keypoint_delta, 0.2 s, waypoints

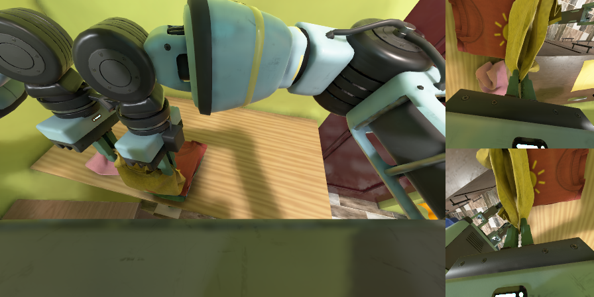R -117 290 147, -3 99 -14, 23 14 96, 7. L -247 289 179, -4 99 -14, -23 -15 -96, 7. Base. Head 0 56. Camera 484, 0 83 56, 100 0 0

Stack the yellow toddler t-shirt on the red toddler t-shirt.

R506505524499498495497498486 L506505524499498495497498486 B500500500 E500499
